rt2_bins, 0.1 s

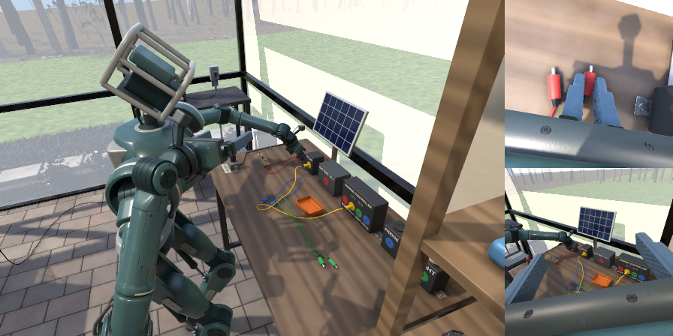R 273 -206 1283, 52 85 -7, 84 -50 18, 110. L 563 491 819, 54 23 -81, 36 -93 -2, 13. Base. Camera 355 -821 1575, -4 85 -52, 100 1 -6

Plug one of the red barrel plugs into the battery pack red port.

0 128 128 128 128 128 128 0 126 126 135 128 128 128 255 128 128 128
